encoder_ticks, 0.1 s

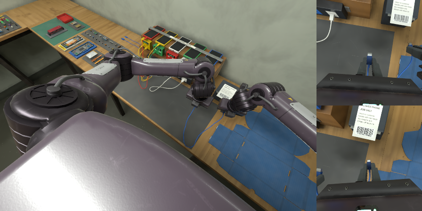R joints 73 16 -92 73 -61 -26 122, 585 -10 921, 33 11 -94, 30 -95 -1, 11. L joints 59 33 -73 94 -78 -43 144, 527 120 936, 35 3 -94, 7 -100 -1, 14. Torso joints 831. Base. Camera 109 43 1527, 40 33 -85, 63 -78 0
2878,2233,1007,2881,1353,1758,3437,11,2720,2428,1223,3123,1155,1558,3688,14,831,0,0,2048

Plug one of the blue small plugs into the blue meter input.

2892,2210,1050,2883,1255,1714,3602,0,2758,2460,1234,3068,1192,1630,3553,0,830,0,0,2048
